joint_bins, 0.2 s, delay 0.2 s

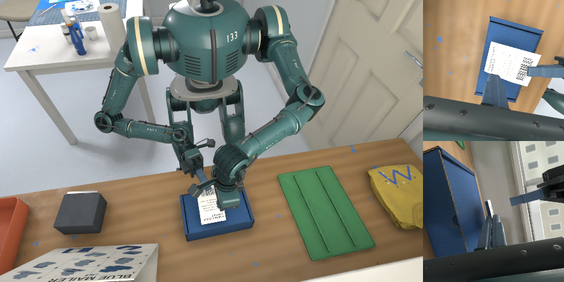R joints 9 36 -57 122 -52 -47 -10, 446 -74 856, 95 29 -9, 9 1 100, 0. L joints 83 2 -81 63 81 -90 -27, 528 -48 904, 2 -8 -100, -100 -4 -2, 0. Torso joints 348. Base. Camera 820 -127 1576, -61 11 -79, 18 98 0

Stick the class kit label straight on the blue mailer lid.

128 127 128 128 128 128 127 1 128 128 128 128 128 128 128 1 128 128 128 128
